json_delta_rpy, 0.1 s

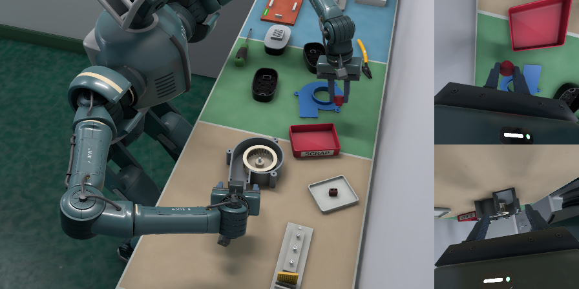R 399 -196 66, -28 77 -58, -94 -34 0, 76. L 538 176 110, 19 -7 -98, -98 -13 -18, 27. Base. Camera 685 -856 1062, -30 58 -76, 90 44 -2

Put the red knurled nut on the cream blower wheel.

{"left": {"position": {"x": -8.7, "y": -16.1, "z": 0.4}, "rotation": {"roll": -2.1, "pitch": 2.2, "yaw": 11.1}, "grip": 0.22}}
